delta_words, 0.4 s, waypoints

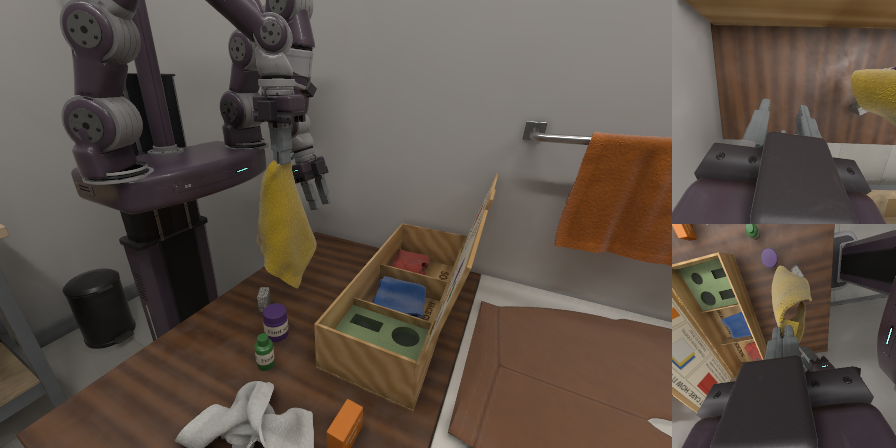R -114 146 671, 0 100 -1, -87 0 49, 4. L -48 317 858, 28 95 -17, -61 4 -79, 40. Base. Camera 532, 0 41 91, 100 1 0

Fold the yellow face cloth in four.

R right 73 down 27 away 4 tipaway 0 close 3 L right 0 B500500500
